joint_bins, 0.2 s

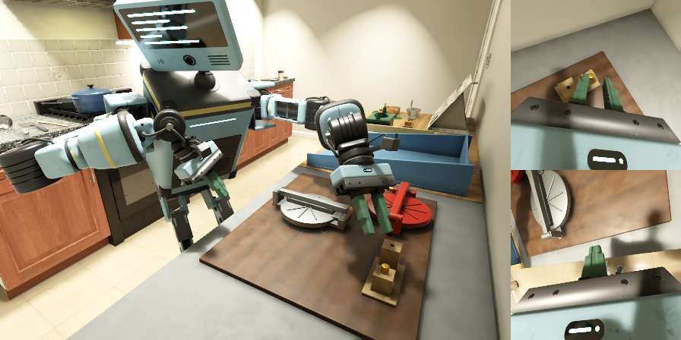R joints 116 52 -73 126 89 -73 -124, 460 -123 114, 25 44 -86, 37 -86 -34, 0. L joints 123 7 -84 47 -108 52 -151, 797 29 135, 66 -28 -69, -31 -95 9, 27. Torso joints 361. Base. Camera 1063 -402 452, -78 49 -39, 54 84 -3

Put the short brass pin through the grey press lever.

128 128 128 128 128 128 128 0 121 119 124 110 116 97 114 62 128 128 128 128
